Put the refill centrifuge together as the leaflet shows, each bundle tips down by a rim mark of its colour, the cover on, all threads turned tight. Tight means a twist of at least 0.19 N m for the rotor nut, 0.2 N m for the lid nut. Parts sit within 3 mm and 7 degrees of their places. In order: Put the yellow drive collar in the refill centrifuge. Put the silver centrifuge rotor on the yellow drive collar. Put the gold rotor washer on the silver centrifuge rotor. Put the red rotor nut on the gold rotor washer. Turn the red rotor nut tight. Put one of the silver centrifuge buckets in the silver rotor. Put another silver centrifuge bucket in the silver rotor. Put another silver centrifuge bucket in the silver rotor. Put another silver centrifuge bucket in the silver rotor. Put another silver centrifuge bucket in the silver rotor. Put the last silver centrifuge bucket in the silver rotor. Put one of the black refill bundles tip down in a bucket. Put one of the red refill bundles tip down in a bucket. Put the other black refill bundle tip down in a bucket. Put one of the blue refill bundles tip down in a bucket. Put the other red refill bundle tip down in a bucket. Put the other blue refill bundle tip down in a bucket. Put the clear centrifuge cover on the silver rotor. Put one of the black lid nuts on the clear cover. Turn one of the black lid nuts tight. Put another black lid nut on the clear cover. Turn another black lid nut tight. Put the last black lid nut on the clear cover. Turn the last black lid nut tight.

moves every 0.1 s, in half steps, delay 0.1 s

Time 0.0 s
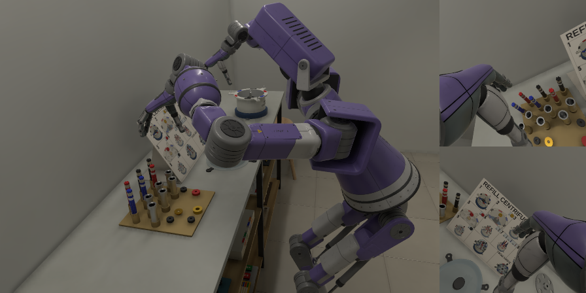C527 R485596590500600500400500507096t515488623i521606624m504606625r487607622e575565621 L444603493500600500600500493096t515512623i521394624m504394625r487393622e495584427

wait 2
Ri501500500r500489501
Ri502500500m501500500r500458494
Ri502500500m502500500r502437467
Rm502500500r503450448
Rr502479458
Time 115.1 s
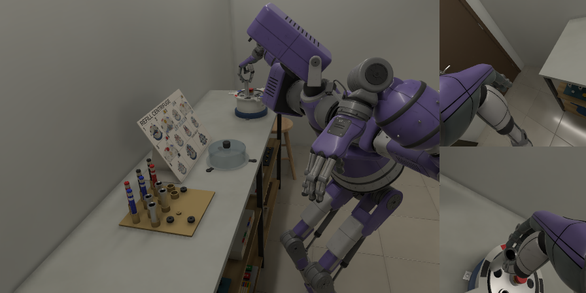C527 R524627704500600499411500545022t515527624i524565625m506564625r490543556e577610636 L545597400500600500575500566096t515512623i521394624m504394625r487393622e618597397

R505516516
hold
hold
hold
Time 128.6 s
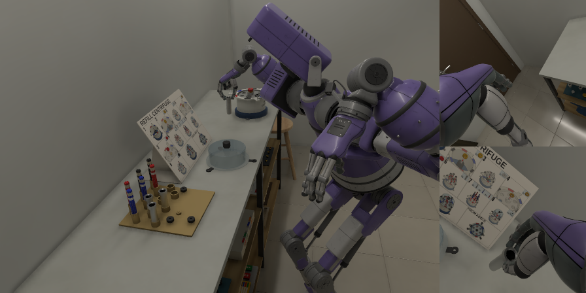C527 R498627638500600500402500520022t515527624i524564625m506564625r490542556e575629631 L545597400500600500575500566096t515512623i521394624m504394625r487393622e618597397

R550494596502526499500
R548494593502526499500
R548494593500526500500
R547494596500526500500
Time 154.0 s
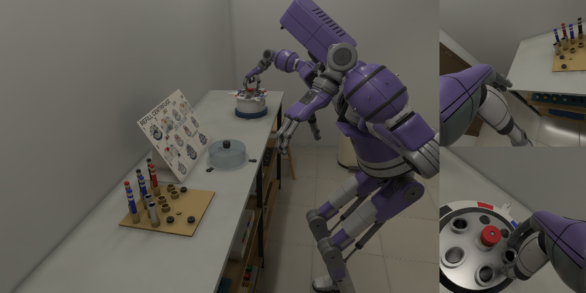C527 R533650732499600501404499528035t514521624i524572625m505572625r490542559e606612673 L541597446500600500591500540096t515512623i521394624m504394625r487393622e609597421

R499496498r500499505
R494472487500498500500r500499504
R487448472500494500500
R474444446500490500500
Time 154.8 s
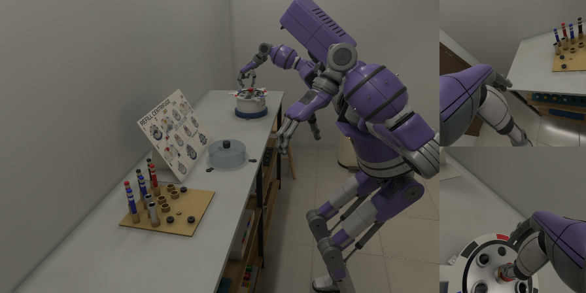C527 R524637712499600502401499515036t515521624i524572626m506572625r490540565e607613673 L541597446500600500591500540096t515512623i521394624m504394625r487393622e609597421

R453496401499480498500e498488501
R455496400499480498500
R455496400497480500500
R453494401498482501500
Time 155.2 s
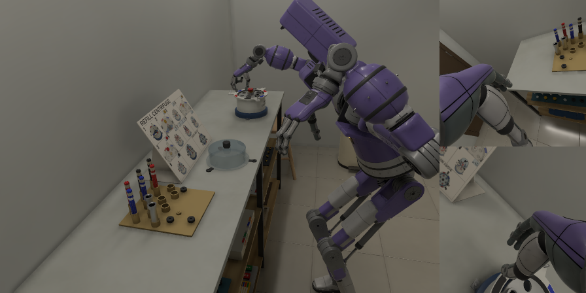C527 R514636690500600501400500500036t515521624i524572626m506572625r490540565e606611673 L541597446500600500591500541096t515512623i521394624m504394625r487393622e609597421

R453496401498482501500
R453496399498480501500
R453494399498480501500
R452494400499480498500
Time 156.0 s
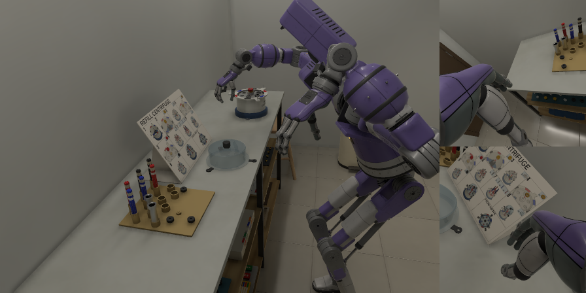C527 R493634646500600500404500472036t515521624i524572626m506572625r490540565e589594673 L541597446500600500591500540096t515512623i521394624m504394625r487393622e609597421

R452496400498480501500e433454475
R454498403500482500500e431458469
R453494401500482500500e427458461
R453494401498480501500
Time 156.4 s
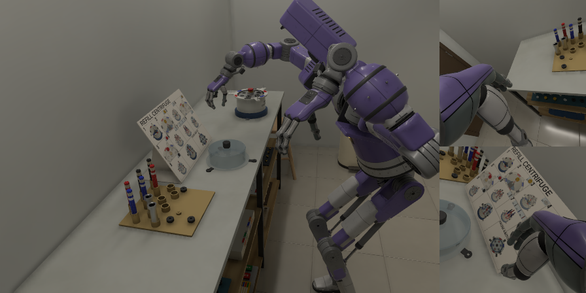C527 R483633625501600501409501458036t515521624i524572626m506572625r490540565e574583667 L541597447500600500591500541096t515512623i521394624m504394625r487393622e609597421

R453494401498480501500
R455496400498482501500
R455494400498482501500
R455494407500482500500
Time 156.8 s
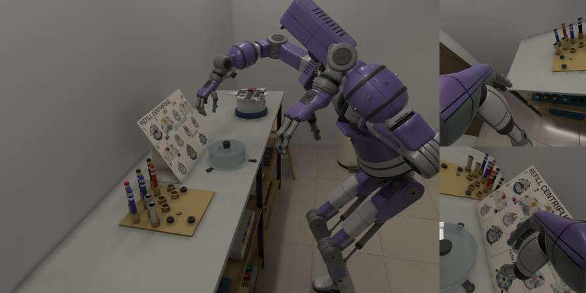C527 R474632605500600500416500447036t515521624i524572626m506572625r490540565e557576656 L541597447500600500591500541096t515512623i521394624m504394625r487393622e609597421

R458496413500482500500
R465498425498486501500
R475498448498490501500
R487498472
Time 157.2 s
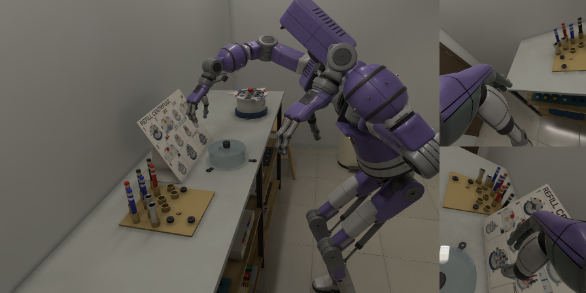C527 R464631585501600500424501436036t515521624i524572626m506572625r490540565e544575643 L541597446500600500591500540096t515512623i521394624m504394625r487393622e609597421

hold
hold
hold
hold
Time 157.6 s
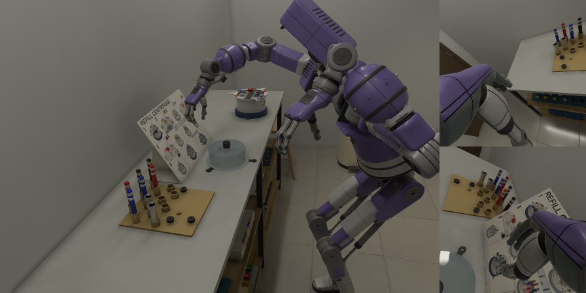C527 R463631583501600500424500434036t515521624i524572626m506572625r490540565e542575640 L541597447500600500591500540096t515512623i521394624m504394625r487393622e609597421

hold
B502502502
B506506506
B512512512
B519518519
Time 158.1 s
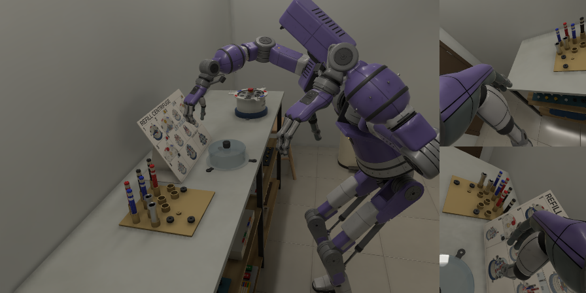C527 R462631579500600499425500434036t515521624i524572626m506572625r490540565e540575638 L541597444500600500591500542096t515512623i521394624m504394625r487393622e609597420

B525524524
B529528529
B532531532
B535534535
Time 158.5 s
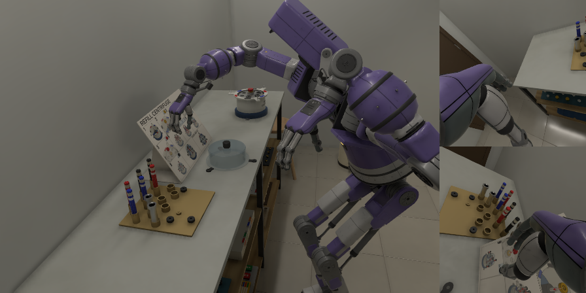C527 R448631555500600500431500428036t515521624i524572626m506572625r490540565e524575622 L538597426500600500587500549096t515512623i521394624m504394625r487393622e608597409

B536536537
B536536537
B534535535
B532532532
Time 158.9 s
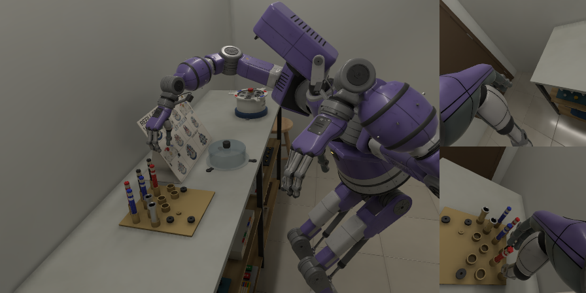C527 R433631519501600500439500421036t515521624i524572626m506572625r490540565e501575594 L536597401500600500581500558096t515512623i521394624m504394625r487393622e609597393

B528528528
B524523524
B519518519
R503498503 B513512513
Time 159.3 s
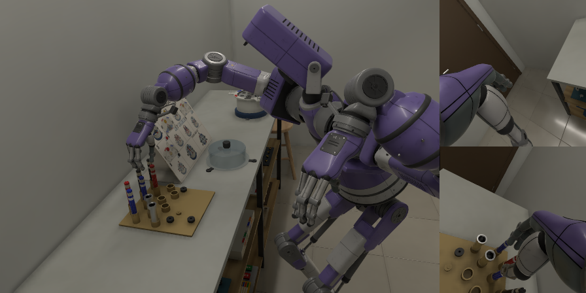C527 R425631491501600500446501416036t515521624i524572626m506572625r490540565e485575570 L537597382500600500576500565096t515512623i521394624m504394625r487393622e610597379

B506506506
hold
hold
hold
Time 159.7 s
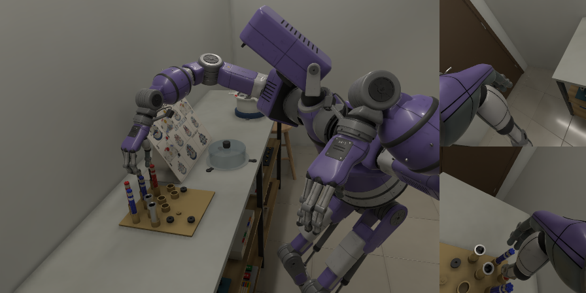C527 R423631485501600500447500415036t515521624i524572626m506572625r490540565e481575563 L538597379500600500575500566096t515512623i521394624m504394625r487393622e611597375

hold
R499504498
R502526499
R502550496
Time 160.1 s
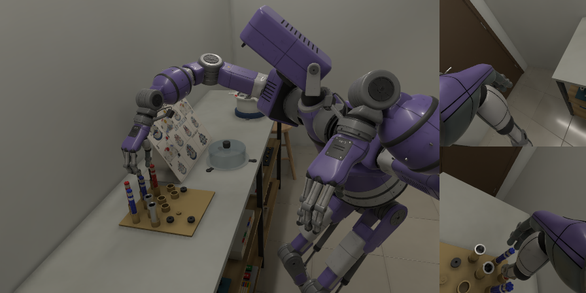C527 R423632485500600500447500415036t515521624i524572626m506572625r490540565e481575564 L538597379500600500575500566096t515512623i521394624m504394625r487393622e611597375

R502564496
R502568496
R500556497
R502544499
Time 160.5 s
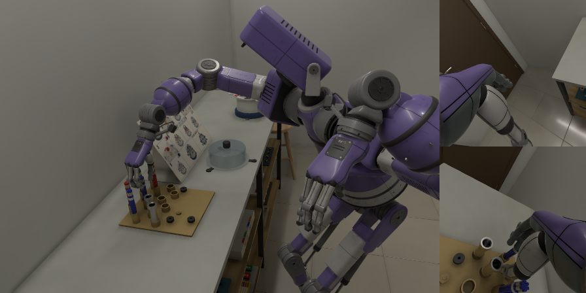C527 R424645485501600500448500415036t515521624i524572626m506572625r490540565e480579563 L538597379500600500575500566096t515512623i521394624m504394625r487393622e611597375

R500522500
R500506500
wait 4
R501500502
hold
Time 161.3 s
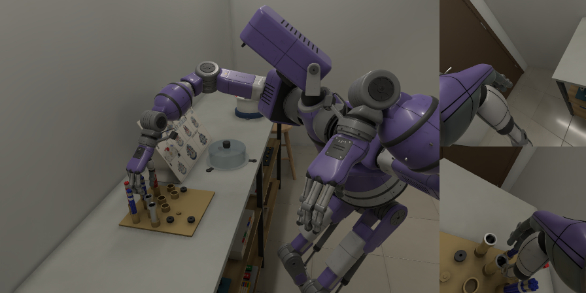C527 R424650484501600500447500415036t515521624i524572626m506572625r490540565e479582562 L538597379500600500575500566096t515512623i521394624m504394625r487393622e611597375

hold
hold
R500518500501500502500
R500536500
R500542500500498500500
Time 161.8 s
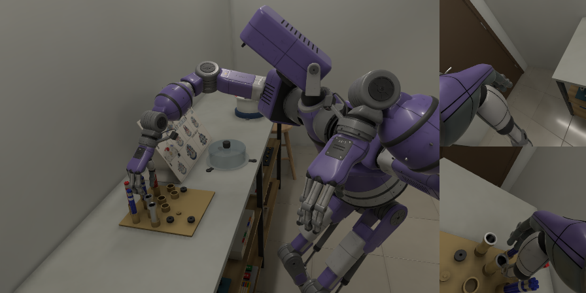C527 R424651485500600500447500415036t515521624i524572626m506572625r490540565e479582562 L538597379500600500575500566096t515512623i521394624m504394625r487393622e611597375

R498538501
R500522500
hold
hold
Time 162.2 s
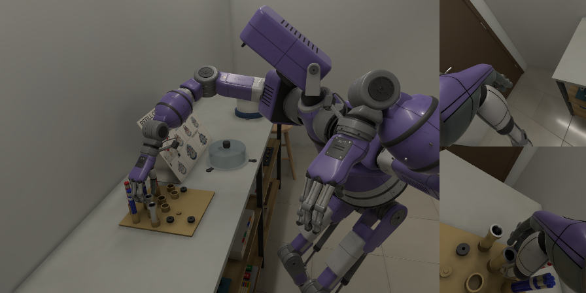C527 R424658485500600500448500415036t515521624i524572626m506572625r490540565e478586561 L538597379500600500575500566096t515512623i521394624m504394625r487393622e611597375

hold
Rt500503500i500497500m500497500
Rt500505500i500495500m500495500
Rt500505500i500495500m500495500
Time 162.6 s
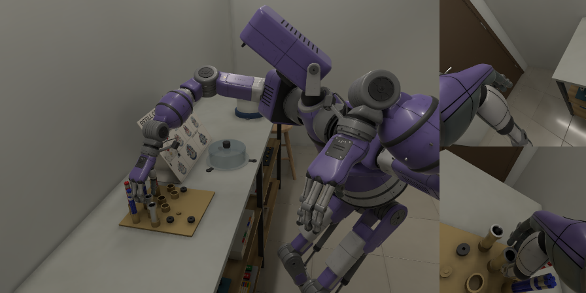C527 R424658485500600500448500414033t515523624i524570626m506570625r490540565e478586561 L538597379500600500575500566096t515512623i521394624m504394625r487393622e611597375

Rt500505500i500494500m500495500
Rt500504500i500494500m500495500
Rt500501500i500499500m500499500
Rt501510497i499496498m500497498
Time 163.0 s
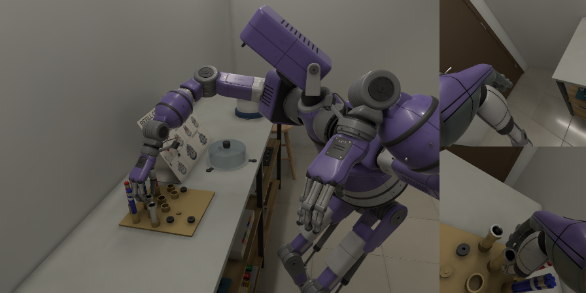C527 R424658485500600500448500414025t515525625i524565626m506565626r490540565e478586561 L538597379500600500575500566096t515512623i521394624m504394625r487393622e611597375

Rt501519495i498493498m499493497r500500497
Rt502524492i498489496m499490495
Rt502522493i498488496r500500497
Rt502522493i498487496m500489496r500500497
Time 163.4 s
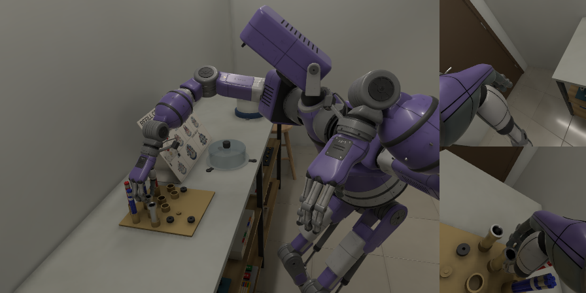C527 R424658485500600500448500414023t515528624i524566626m506565625r490541563e478586561 L538597379500600500575500566096t515512623i521394624m504394625r487393622e611597375

hold
Rr500500497
R500496500
R500476500r500501497
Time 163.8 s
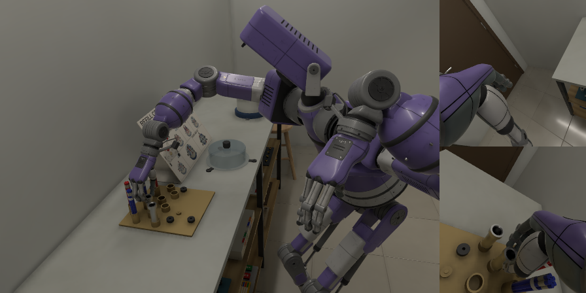C527 R424658485500600500448500414022t515528624i524565625m506565625r490541559e478586561 L538597379500600500575500566096t515512623i521394624m504394625r487393622e611597375

R500450500
R500432500
R501422502r500501499
R501424502
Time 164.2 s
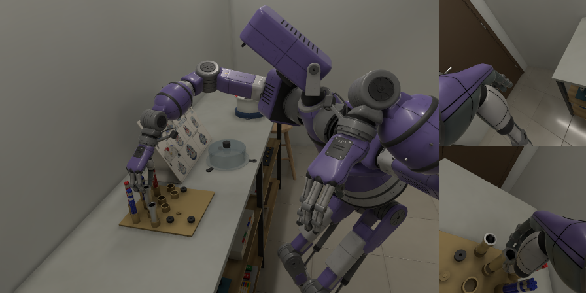C527 R424647485500600500448500415022t515528624i524565625m506565625r490542557e479581563 L538597379500600500575500566096t515512623i521394624m504394625r487393622e611597375

R500426500
R500444500
R500460500
R500478500
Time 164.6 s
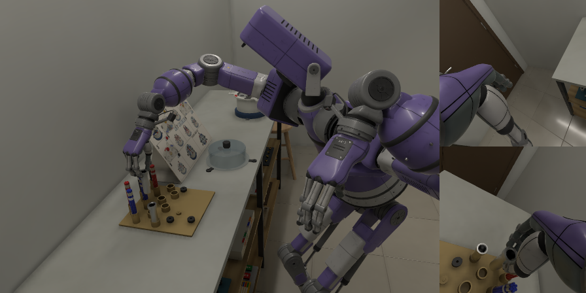C527 R424633485500600500448500415022t515528624i524565625m506565625r490542557e481575564 L538597379500600500575500566096t515512623i521394624m504394625r487393622e611597375

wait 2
R500500500
B499499500
B497498500
B494495500
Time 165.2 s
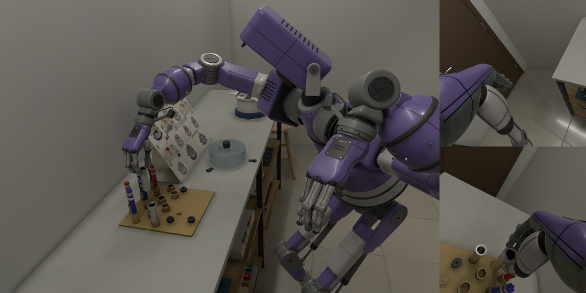C527 R424631485500600500448500414022t515528624i524565625m506565625r490542556e482574564 L538597379500600500575500566096t515512623i521394624m504394625r487393622e611597375

B489492500
B484488500
B480485500
B476482500
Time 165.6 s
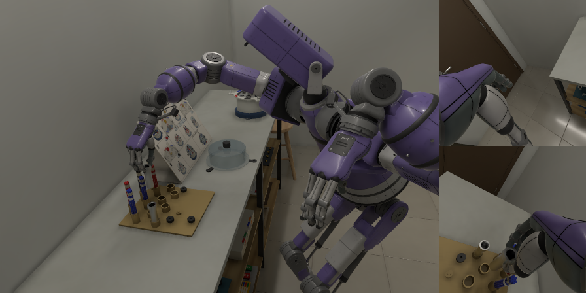C527 R427631489500600500448500414022t515528624i524565625m506565625r490542557e485574568 L541597383500600500575500566096t515512623i521394624m504394625r487393622e614597380

B472478500
B469476500
B465473500
B462471500
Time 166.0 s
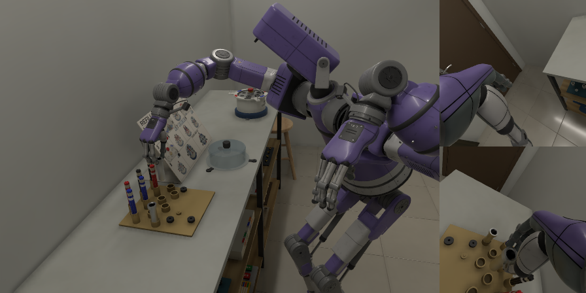C527 R436631502500600500448500414022t515528624i524565625m506565625r490542557e493574581 L550597396500600500575500566096t515512623i521394624m504394625r487393622e623597393

B459469501
B456467501
B454465500
Rt501522493r499501499 B453463500
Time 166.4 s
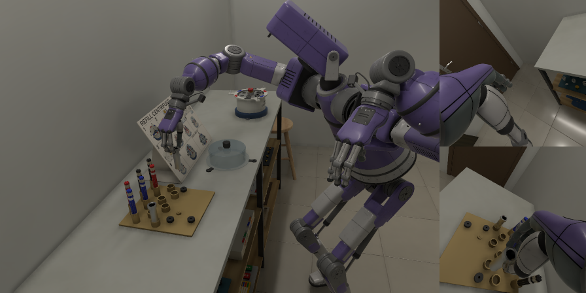C527 R449631520500600500448500414022t515528624i524565625m506565625r490542556e506574599 L563597414500600500575500566096t515512623i521394624m504394625r487393622e636597411

B452463500
B450462500
B450462500
B449461501
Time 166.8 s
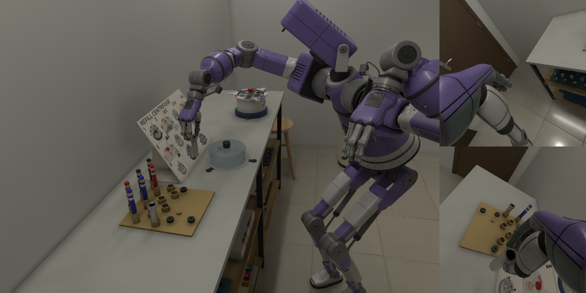C527 R464631543500600500448500414022t514528624i524565625m506565625r489543556e521574621 L578597437500600500575500566096t515512623i521394624m504394625r487393622e651597433

B449461501
B450462500
B452463500
B454464500
